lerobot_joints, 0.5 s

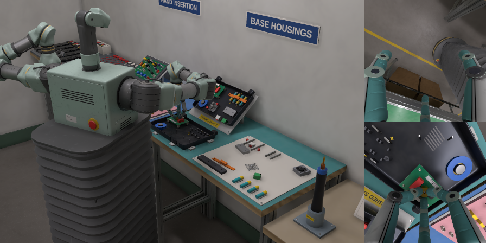R joints 77 13 -83 74 -139 109 124, 559 -39 832, 1 0 -100, 16 99 0, 15, tips 0 -15 146, 10 5 145, -19 7 149. L joints 113 97 -79 138 -127 150 -71, 218 422 1041, 0 0 -100, 56 -83 0, 142, tips 0 82 147, 71 -41 147, -71 -41 147. Torso joints 330. Base. Camera -1076 -987 1711, 78 44 -44, 48 -88 -2
{"right_j1.pos": 76.9, "right_j2.pos": 12.8, "right_j3.pos": -83.3, "right_j4.pos": 74.1, "right_j5.pos": -138.6, "right_j6.pos": 109.0, "right_j7.pos": 124.4, "right_grip.pos": 11, "right_thumb_x.pos": 0.0, "right_thumb_y.pos": -14.6, "right_thumb_z.pos": 146.3, "right_index_x.pos": 10.4, "right_index_y.pos": 5.5, "right_index_z.pos": 145.0, "right_middle_x.pos": -19.4, "right_middle_y.pos": 7.4, "right_middle_z.pos": 149.1, "left_j1.pos": 113.2, "left_j2.pos": 96.5, "left_j3.pos": -79.2, "left_j4.pos": 138.3, "left_j5.pos": -127.4, "left_j6.pos": 150.5, "left_j7.pos": -71.3, "left_grip.pos": 100, "left_thumb_x.pos": 0.0, "left_thumb_y.pos": 82.0, "left_thumb_z.pos": 146.6, "left_index_x.pos": 71.1, "left_index_y.pos": -41.0, "left_index_z.pos": 146.5, "left_middle_x.pos": -71.1, "left_middle_y.pos": -41.0, "left_middle_z.pos": 146.5, "t1.pos": 329.8, "forward.pos": 0.0, "left.pos": 0.0, "turn_left.pos": 0.0}

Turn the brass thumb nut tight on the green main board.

{"right_j1.pos": 76.2, "right_j2.pos": 13.2, "right_j3.pos": -80.9, "right_j4.pos": 75.3, "right_j5.pos": -141.4, "right_j6.pos": 111.9, "right_j7.pos": 139.4, "right_grip.pos": 14, "right_thumb_x.pos": 0.0, "right_thumb_y.pos": -14.8, "right_thumb_z.pos": 146.4, "right_index_x.pos": 20.2, "right_index_y.pos": 15.2, "right_index_z.pos": 150.8, "right_middle_x.pos": -12.9, "right_middle_y.pos": 7.5, "right_middle_z.pos": 146.2, "left_j1.pos": 113.3, "left_j2.pos": 96.7, "left_j3.pos": -78.9, "left_j4.pos": 138.4, "left_j5.pos": -127.4, "left_j6.pos": 150.8, "left_j7.pos": -71.4, "left_grip.pos": 100, "left_thumb_x.pos": 0.0, "left_thumb_y.pos": 82.0, "left_thumb_z.pos": 146.6, "left_index_x.pos": 71.1, "left_index_y.pos": -41.0, "left_index_z.pos": 146.5, "left_middle_x.pos": -71.1, "left_middle_y.pos": -41.0, "left_middle_z.pos": 146.5, "t1.pos": 329.7, "forward.pos": 0.1, "left.pos": 0.1, "turn_left.pos": 0.0}
